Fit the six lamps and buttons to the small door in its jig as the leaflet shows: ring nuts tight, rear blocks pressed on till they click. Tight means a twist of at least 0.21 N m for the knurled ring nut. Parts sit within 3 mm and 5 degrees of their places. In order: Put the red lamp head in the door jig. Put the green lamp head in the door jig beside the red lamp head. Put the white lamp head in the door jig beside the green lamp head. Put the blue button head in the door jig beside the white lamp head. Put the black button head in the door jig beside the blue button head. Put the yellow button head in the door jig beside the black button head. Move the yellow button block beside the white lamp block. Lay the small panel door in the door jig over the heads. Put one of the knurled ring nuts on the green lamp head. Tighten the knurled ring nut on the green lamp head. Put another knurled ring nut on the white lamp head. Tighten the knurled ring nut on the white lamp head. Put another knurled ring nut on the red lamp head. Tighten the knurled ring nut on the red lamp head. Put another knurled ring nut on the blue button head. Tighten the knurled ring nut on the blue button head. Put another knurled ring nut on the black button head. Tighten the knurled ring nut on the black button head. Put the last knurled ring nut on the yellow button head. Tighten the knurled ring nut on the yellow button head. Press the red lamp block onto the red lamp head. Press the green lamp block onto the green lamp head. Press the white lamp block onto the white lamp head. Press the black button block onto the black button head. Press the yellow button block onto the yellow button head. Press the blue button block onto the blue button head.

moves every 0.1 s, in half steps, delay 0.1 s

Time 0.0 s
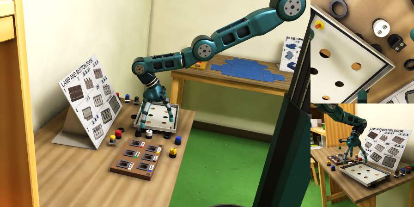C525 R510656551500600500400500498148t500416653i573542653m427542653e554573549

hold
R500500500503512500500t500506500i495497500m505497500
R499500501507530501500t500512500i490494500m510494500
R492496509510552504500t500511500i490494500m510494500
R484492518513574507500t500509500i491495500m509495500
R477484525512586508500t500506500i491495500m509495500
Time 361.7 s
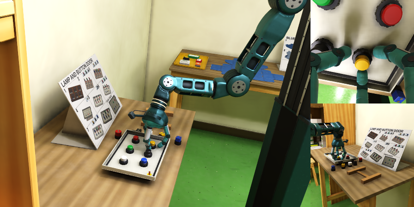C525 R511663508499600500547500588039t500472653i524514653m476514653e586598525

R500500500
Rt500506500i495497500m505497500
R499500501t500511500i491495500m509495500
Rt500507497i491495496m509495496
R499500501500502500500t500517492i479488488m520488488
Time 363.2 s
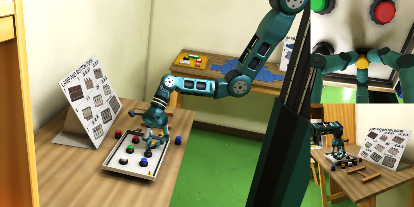C525 R511662508500600500560500580017t500485649i515509650m484509650e586598524

R500520500500554500500
R500520500500554500500
R500522500499554499500
R499522499499556499500
R500524497500546500500
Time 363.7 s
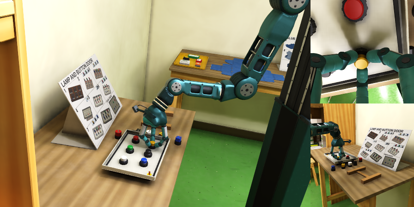C525 R511662509500600500589500545018t500484649i514508650m484509650e591599523

R499524499500526500500
R499524499500512500500
hold
hold
Rt500520489i473484480m529484480
Rt500507496i486492491m515491491
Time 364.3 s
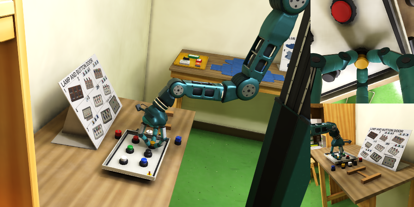C525 R511662509500600500595500531018t500484649i515508650m484509650e592600522

Rt500491502i505503501m496502501
R499522499t500483503i514508503m487507503
R499514499t500481504i516509504m485508504
R500504500i518510504m484509504
R500482500t500496501i508504501m493504501
R504470501500500500500t500501500i501501500m499501500
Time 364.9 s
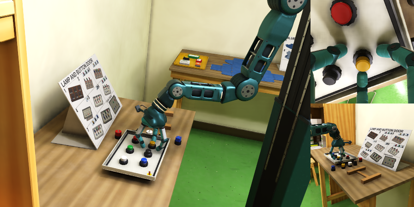C525 R511663508500600500595500530054t500465653i530518653m470517653e593600522

R503462506500492500500i498499500m502499500
R498460514500482500500i497498500
R491470533500458500500i498499500
R486484550499438499500
R485492557499434499500
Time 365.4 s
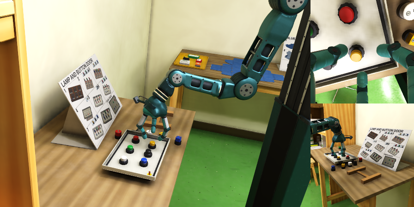C525 R510654513500600500586500551051t500466653i529517653m471517653e592600524

R487492553500442500500
R492494539500454500500
R495496520500468500500
R499500507500484500500
R499500501500494500500
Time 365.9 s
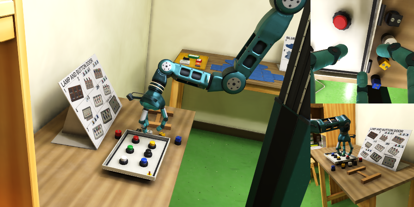C525 R508652524500600500557500582051t500466653i529517653m471517653e584597529

R500500500
hold
hold
hold
B504500500
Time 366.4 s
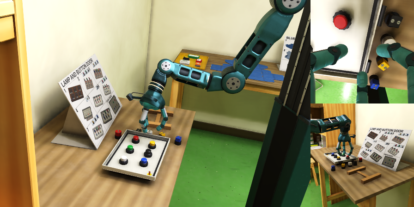C525 R508652524500600500556500583051t500466653i529517653m471517653e583597529

B516500500
B532500501
B544500502
B552500503
B552500502
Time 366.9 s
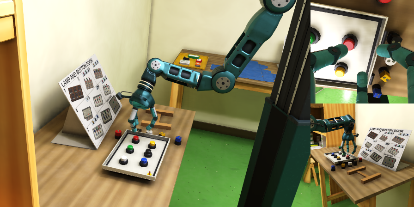C525 R494652521499600499556501583051t500466653i529517653m471517653e572597527

B545500502
B533500501
B517500501
hold
hold
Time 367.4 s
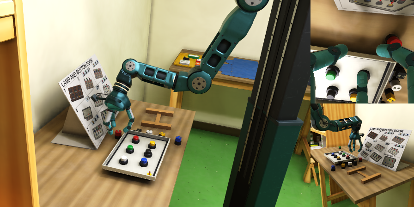C525 R475653516500600500556500583051t500466653i529517653m471517653e551597522

hold
hold
hold
hold
hold
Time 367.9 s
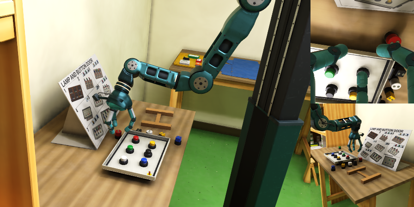C525 R476652517500600500556500583051t500466653i529517653m471517653e551597523

hold
hold
R499500510500482500500
R497502524500462500500
R493502546500446500500
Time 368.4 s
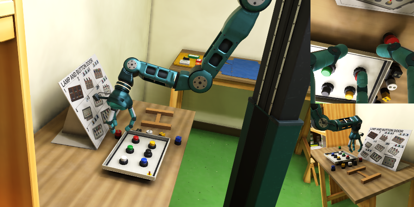C525 R476652518500600500548500588051t500466653i529517653m471517653e550596523

R493502561500434500500
R492504558500434500500
R496508545501444499500
R498518528501462499500
R499526513500482500500
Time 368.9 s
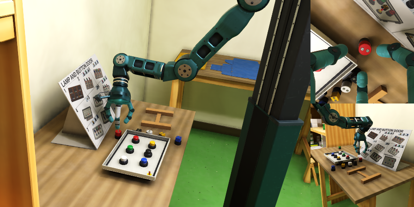C525 R475654532500600500495500600051t500466653i529517653m471517653e538589531

R499518504500494500500
R500506500
hold
hold
R501514501t500505500i495497500m505497500
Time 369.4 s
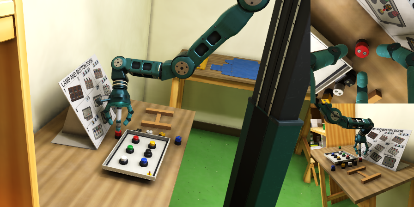C525 R475657533500600500490500600051t500466653i529517653m471517653e535587532

R504526501503500500500
R504532501t500505500i495497500
R501534501t500505500i495497500m505497500
R499530501t500505500i495497500m505497500
R500524500t500505500i495497500
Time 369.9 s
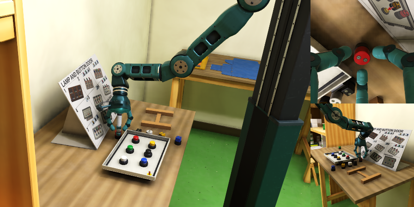C525 R475664533500600501490499600036t500473653i522513653m477513653e534586533

R500514500t500505500i495497500m505497500
R500504500t500505500i495497500m505497500
Rt500505500i495497500m505497500
Rt500501500i499499500m502499500
Rt500510495i486492492m513493493
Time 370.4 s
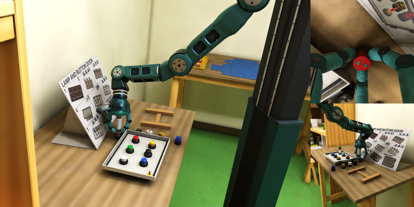C525 R475667533500600501490499600024t500479653i517510654m482510653e532585533

R500500500t500520489i474485482m525486483
R500492500t500527483i467481473m533481474
R500484500t500526485i468481475m532482476
R501474499
R500466500
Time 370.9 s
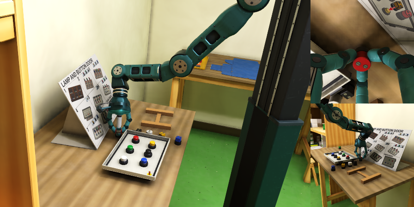C525 R475665533500600501490499600020t500481652i515509652m484509652e533586533

R500464500
R500466500
R500480500
hold
hold
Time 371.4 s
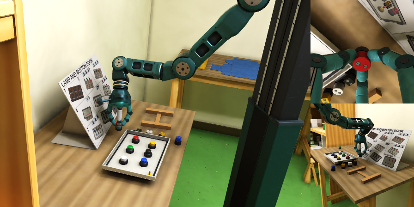C525 R475657533500600501490499600020t500481652i515509652m484509652e536588532

R501480499
R505460494500504500500
R523454478500520500500
R544458461499536499500
R560470447497544500500
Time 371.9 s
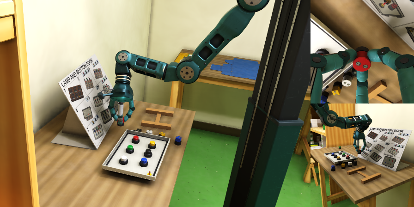C525 R478649530500600501501499600020t500481652i515509652m484509652e540591530

R566484441499546501500
R559496445500542500500
R546506458499536499500
R529520475499524499500
R512526490
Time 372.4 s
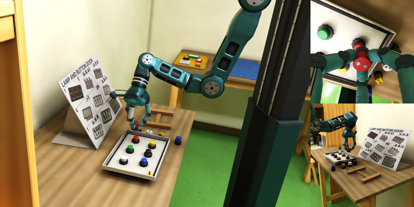C525 R493647517500600500537500593020t500481652i515509652m484509652e562600522

R503520497500502500500
hold
hold
hold
R501500499500488500500
R503504497500478500500
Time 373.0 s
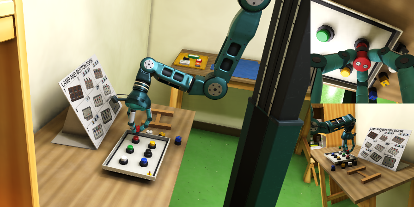C525 R494650516500600500539500592020t500481652i515509652m484509652e565601521

R501508499500484500500
R500512500
R500514500
R500516500
R501516501
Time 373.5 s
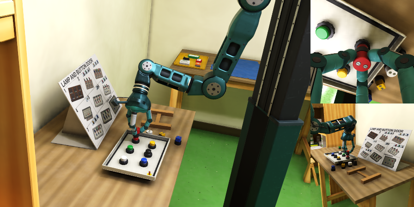C525 R494653516500600500529500596020t500481652i515509652m484509652e564601521

R500514500
R500512500
R500510500
R500510500
R501512499
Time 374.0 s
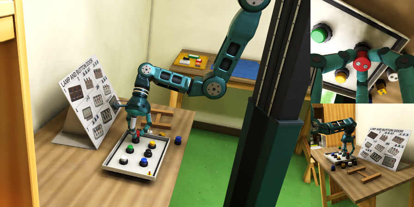C525 R494656516500600500529500596020t500481652i515509652m484509652e564601521

R501512499
hold
hold
R501502499
R501494499
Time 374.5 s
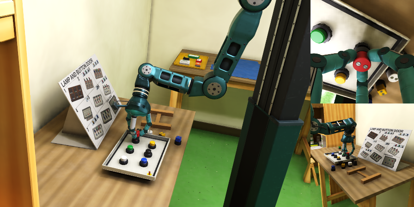C525 R494656516500600500530500596020t500482651i515509652m484509651e564601521

R501494499
hold
hold
Rt500513493i483490490m517490490
R500494500t500501500i499500500m501500500
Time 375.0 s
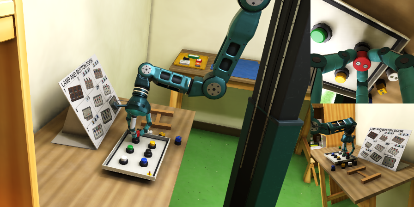C525 R494656516500600500530500596020t500481652i515509652m484509652e565601521

Rt500499500i501500500m499500500
R500494500t500499500i501500500m499501500
R501488499t500499499i501500499m499501499
R500484500t500498499i501501499m499501499
R500478500t500491500i508505499m492504500
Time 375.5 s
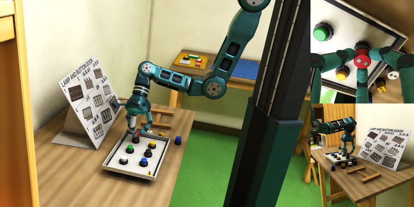C525 R494654516500600500530500596026t500479652i518511652m481511652e564601521

R500470500t500489501i512507500m490506501
R494462492500502500500t500491501i510505501
R485456481500504500500
R466456455500508500500t500498500i501501500m498501500
R446460431500514500500
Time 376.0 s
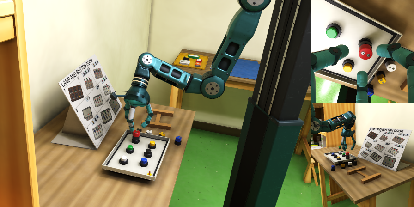C525 R492644513500600500532500595049t500468652i529517653m472516653e562600521

R436464419500516500500
R436468419500516500500
R445470427500514500500
R454474441499512501500
R464480456499512501500
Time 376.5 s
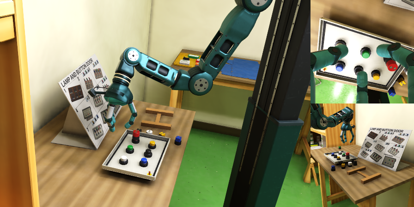C525 R476635492501600501544499590050t500467652i529517652m471517653e548595515

R476486470499514501500
R489494485
hold
hold
hold
hold
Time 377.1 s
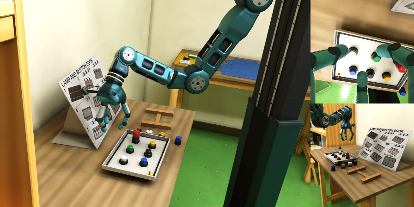C525 R472633487500600500551500586050t500467652i529517652m471517653e543593512

hold
B504500503
B515500510
B530501519
B543501528
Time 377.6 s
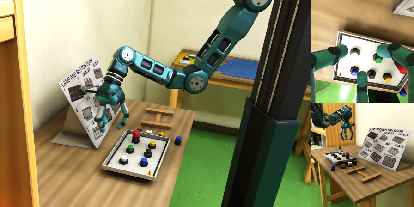C525 R470632484499600500549501587050t500467652i529517652m471517653e541593511

R487508493 B552502533
B556502536
B555502534
B547501529
B535501522
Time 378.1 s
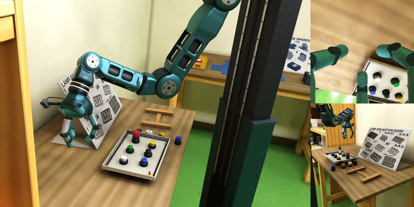C525 R446633458500600500538500593050t500467652i529517652m471517653e517593496

B520500514
R507494507
hold
hold
hold
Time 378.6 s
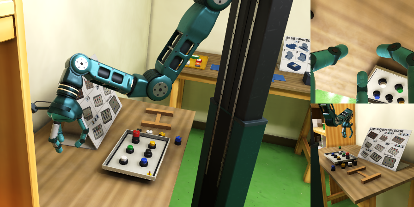C525 R442633452500600500535500594050t500467652i529517652m471517653e508593490

hold
hold
hold
hold
hold
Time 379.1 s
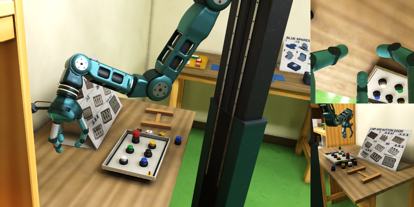C525 R442633452500600500535500594050t500467652i529517652m471517653e508593490

R501502501
R499516499e500516500
R499534499e500534500
R500546500e500544500
R500546500e500544500
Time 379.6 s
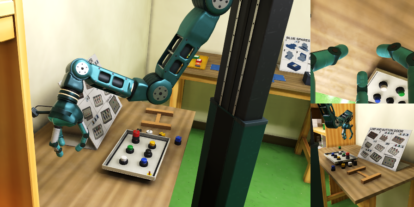C525 R442638452500600500535500594050t500467652i529517652m471517653e508597490

R500538500e500542500
R500522500e499530499
hold
hold
hold
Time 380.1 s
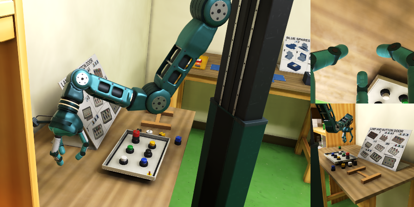C525 R442645452500600500535500594050t500467652i529517652m471517653e508605490

hold
R499506477500506500500
R494512451500512500500
R488516418500512500500
R484518396500512500500
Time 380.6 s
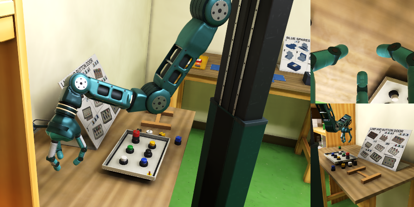C525 R441646445500600500540500592050t500467652i529517652m471517653e508604488

R483522386500514500500
R483522386499518501500
R486520400499518501500
R490522420499516501500
R492528447499512501500
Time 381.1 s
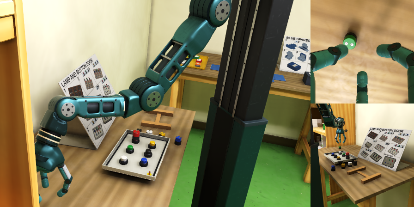C525 R437652417501600500553499585050t500467652i529517652m471517653e500595471

R496530472
R498520490499502501500
R499506499
hold
hold
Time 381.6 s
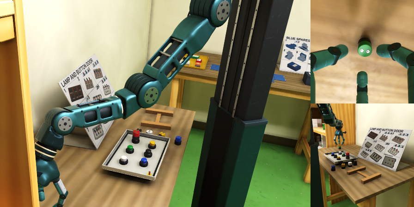C525 R436657411500600500556500583050t500467652i529517652m471517653e497589465

hold
R500514503t500502500i498499500m503498500
R500528508t500505500i496498500m505497500
R500532508
R500534503t500505500i496498500m505497500
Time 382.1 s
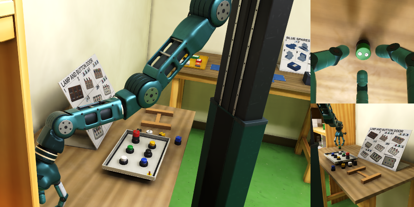C525 R436661412500600500556500583044t500470652i527515652m474515653e497589466

R500530500t500505500i496498500m505497500
R499524499i496498500m505497500
R499514499t500504500i496498500m505497500
Rt500504500i496498500m505497500
Rt500504500i496498500m505497500
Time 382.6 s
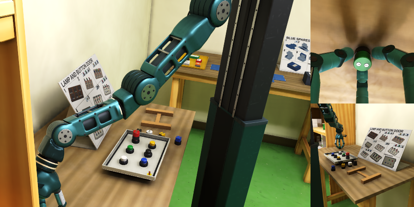C525 R436667412500600500556500583030t500477652i521512652m481511653e495587464

Rt500504500i496498500m505497500
Rt500505500i496498500m505497499
R500498500t500505498i494496497m507496496
R500492500t500515492i481489489m520489487
R501484501t500524486i470483479m530483477
